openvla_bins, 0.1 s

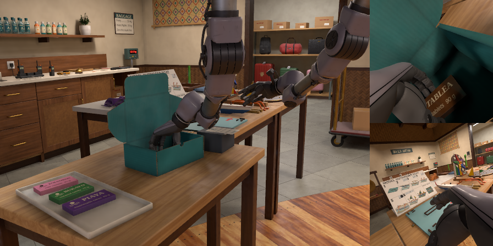R 243 -100 1422, -79 54 29, 4 -42 91, 96, tips 15 -12 123, 26 105 124, 5 106 125, -16 106 122, -40 102 103. L -68 118 1225, -13 99 7, 76 14 -63, 48, tips 15 -12 125, 23 -75 125, 5 -75 126, -13 -70 121, -33 -70 110. Base. Camera 406, -2 -98 -22

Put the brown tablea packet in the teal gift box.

128 128 128 128 128 128 255 128 128 128 128 128 128 128 128 128 128 128 128 128 128 128 129 117 125 128 128 128 132 128 128 128 128 127 128 128 127 128 128 127 128 128 128 128 128 128 128
